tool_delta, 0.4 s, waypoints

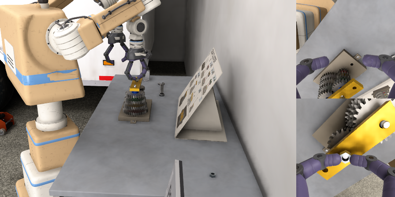R -48 424 1321, 0 100 1, -74 0 -67, 11, tips 0 -14 130, 0 13 130. L -143 383 1455, 0 100 -1, 75 1 66, 48, tips 0 33 130, 0 -32 131. Base. Camera 562, 0 36 93, 100 -1 0

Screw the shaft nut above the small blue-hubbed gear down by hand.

R501500501501500611489t500505497i500489495 L500500500500500500499t500500500i500500500 B500500500
